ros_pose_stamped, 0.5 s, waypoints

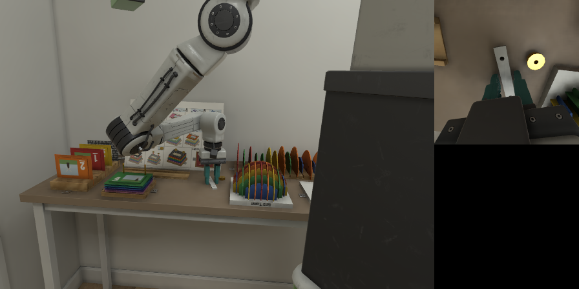R 611 -132 -17, 0 0 -100, -27 -96 0, 26. Base. Camera -217 330 372, 84 -49 -25, -49 -87 4
pose: {position: {x: 0.6109, y: -0.1325, z: -0.0165}, orientation: {x: -0.990, y: 0.138, z: -0.001, w: 0.000}}
gripper: {position: 0.0262}
base: {forward: 0.0000, left: 0.0000, turn_left: 0.000}

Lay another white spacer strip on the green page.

pose: {position: {x: 0.6109, y: -0.1326, z: -0.0163}, orientation: {x: -0.990, y: 0.138, z: -0.002, w: -0.001}}
gripper: {position: 0.0102}
base: {forward: 0.0003, left: 0.0000, turn_left: 0.001}
